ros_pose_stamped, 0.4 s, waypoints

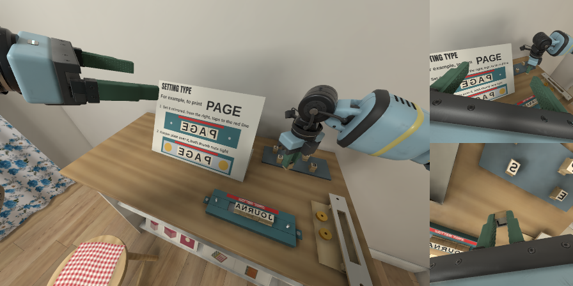R 535 -239 914, 1 -3 -100, 34 -94 3, 19. L 467 140 1197, 63 -71 -31, -77 -63 -11, 110. Base. Camera 213 1 1273, 75 2 -66, 2 -100 0
right_pose: {position: {x: 0.5353, y: -0.2385, z: 0.9137}, orientation: {x: 0.985, y: 0.172, z: 0.005, w: 0.014}}
right_gripper: {position: 0.0193}
left_pose: {position: {x: 0.4673, y: 0.1403, z: 1.1965}, orientation: {x: 0.718, y: -0.376, z: 0.547, w: 0.211}}
left_gripper: {position: 0.1100}
base: {forward: 0.0000, left: 0.0000, turn_left: 0.000}

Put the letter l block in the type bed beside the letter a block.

right_pose: {position: {x: 0.4504, y: -0.1362, z: 0.9121}, orientation: {x: 0.929, y: 0.370, z: 0.002, w: 0.014}}
right_gripper: {position: 0.0153}
left_pose: {position: {x: 0.4677, y: 0.1403, z: 1.1964}, orientation: {x: 0.718, y: -0.376, z: 0.546, w: 0.210}}
base: {forward: 0.0001, left: 0.0002, turn_left: 0.000}
